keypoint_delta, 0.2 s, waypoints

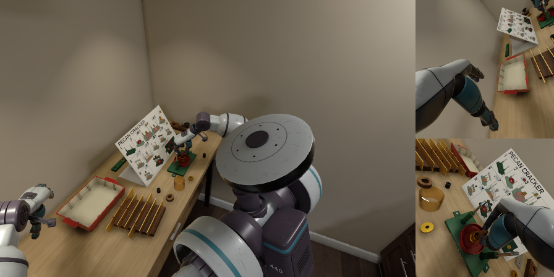R -101 913 996, -2 99 14, -99 0 -16, 5, tips 21 40 152, 24 75 154, 9 55 79. L -541 730 447, -28 95 9, 18 15 -97, 119, tips 21 14 152, 30 -130 154, 6 -130 154. Base. Camera 1011, 4 63 78, 100 -6 0

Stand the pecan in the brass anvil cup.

R500503500494500499503500500t501508498i501493498m500500500 L500500500t500500500i500500500m500500500 B500500500
